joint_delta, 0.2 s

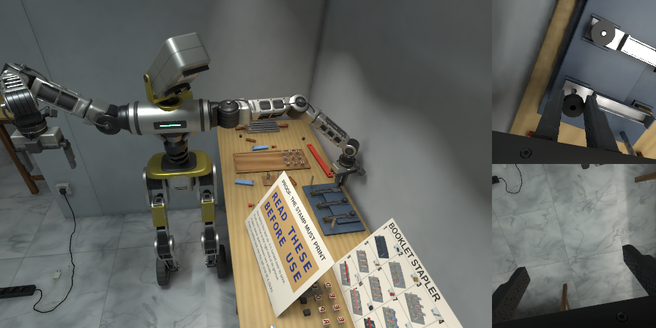R joints 3 123 20 112 130 -96 29, 317 -340 421, 0 0 -100, 0 100 0, 110. L joints 82 102 -119 55 115 -61 138, 142 733 74, 0 0 -100, 20 -98 0, 24. Torso joints 464. Base. Camera 1096 109 1009, -77 14 -63, 15 99 4

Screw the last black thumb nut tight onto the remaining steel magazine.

L501498498497502500499494 B500500500
